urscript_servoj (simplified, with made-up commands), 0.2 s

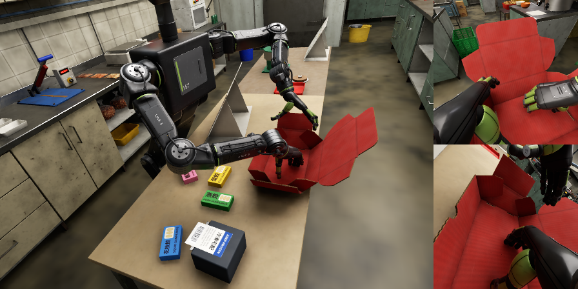R joints 54 20 -73 77 78 -53 -37, 480 23 797, 1 1 -100, 13 99 1, 75, tips 14 -1 124, 20 86 125, 4 90 125, -13 92 122, -28 93 108. L joints 87 58 -108 122 45 -47 108, 453 144 913, -3 -52 -85, -96 -23 18, 96, tips 15 36 106, 21 -130 107, 4 -130 108, -12 -131 104, -30 -123 86. Torso joints 438. Base. Camera 782 -686 1455, -55 62 -56, 80 59 -14
right: servoj([0.9487, 0.3468, -1.2724, 1.3474, 1.3587, -0.9311, -0.6437])
right: rq_move(57)
right: set_thumb([0.014, -0.001, 0.124])
right: set_index([0.020, 0.086, 0.125])
right: set_middle([0.004, 0.090, 0.125])
right: set_ring([-0.013, 0.092, 0.122])
right: set_little([-0.028, 0.093, 0.108])
left: servoj([1.5157, 1.0201, -1.8880, 2.1287, 0.7863, -0.8158, 1.8907])
left: rq_move(0)
left: set_thumb([0.015, 0.036, 0.106])
left: set_index([0.021, -0.130, 0.107])
left: set_middle([0.004, -0.130, 0.108])
left: set_ring([-0.012, -0.131, 0.104])
left: set_little([-0.030, -0.123, 0.086])
set_torso([0.438])
set_base([0.000, 0.000, 0.0000])

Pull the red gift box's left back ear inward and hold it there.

right: servoj([0.9348, 0.3403, -1.2810, 1.3292, 1.3552, -0.9226, -0.6558])
right: rq_move(67)
right: set_thumb([0.015, 0.005, 0.124])
right: set_index([0.021, 0.090, 0.125])
right: set_ring([-0.013, 0.091, 0.122])
right: set_little([-0.028, 0.092, 0.108])
left: servoj([1.4560, 1.0349, -1.9089, 2.1006, 0.7127, -0.7637, 1.9041])
left: set_middle([0.004, -0.130, 0.109])
left: set_little([-0.030, -0.125, 0.084])
